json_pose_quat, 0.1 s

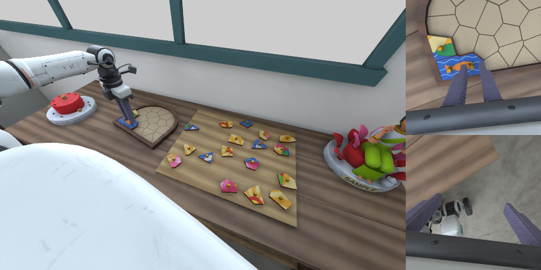R 320 -366 184, 0 0 -100, -42 -91 0, 128. L 360 608 58, 0 0 -100, -2 -100 0, 24. Base. Head 36 47. Camera 135 46 498, 55 40 -73, 58 -81 0
{"right": {"position": [0.320, -0.366, 0.184], "rotation": [0.000, -0.976, 0.217, 0.000], "gripper": 0.128}, "left": {"position": [0.360, 0.608, 0.058], "rotation": [0.000, -1.000, 0.008, 0.001], "gripper": 0.024}, "base": [0.000, 0.000, 0.000], "head": [0.621, 0.821]}

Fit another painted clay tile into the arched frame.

{"left": {"position": [0.365, 0.585, 0.069], "rotation": [0.000, -0.999, 0.043, 0.001]}, "head": [0.619, 0.821]}
